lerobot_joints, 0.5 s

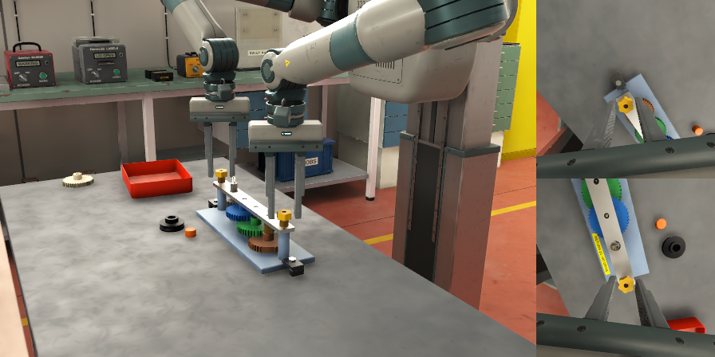R joints 106 22 -127 122 -94 57 -149, 474 -92 904, 0 0 -100, 91 -41 0, 37. L joints 96 43 -114 126 81 -72 149, 474 202 907, 0 0 -100, 91 -42 0, 37. Torso joints 745. Base. Camera 958 1065 1286, -44 -84 -30, -89 46 0
{"right_j1.pos": 105.7, "right_j2.pos": 21.8, "right_j3.pos": -126.6, "right_j4.pos": 121.8, "right_j5.pos": -93.5, "right_j6.pos": 56.5, "right_j7.pos": -149.3, "right_grip.pos": 29, "left_j1.pos": 95.5, "left_j2.pos": 43.5, "left_j3.pos": -113.9, "left_j4.pos": 126.4, "left_j5.pos": 80.7, "left_j6.pos": -71.6, "left_j7.pos": 149.0, "left_grip.pos": 29, "t1.pos": 745.2, "forward.pos": 0.0, "left.pos": 0.0, "turn_left.pos": 0.0}

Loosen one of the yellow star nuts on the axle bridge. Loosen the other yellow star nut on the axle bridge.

{"right_j1.pos": 104.7, "right_j2.pos": 22.3, "right_j3.pos": -125.2, "right_j4.pos": 121.6, "right_j5.pos": -93.6, "right_j6.pos": 58.0, "right_j7.pos": -108.2, "right_grip.pos": 29, "left_j1.pos": 97.3, "left_j2.pos": 42.7, "left_j3.pos": -116.4, "left_j4.pos": 126.6, "left_j5.pos": 80.7, "left_j6.pos": -70.0, "left_j7.pos": 108.3, "left_grip.pos": 29, "t1.pos": 744.2, "forward.pos": 0.2, "left.pos": 0.2, "turn_left.pos": 0.0}
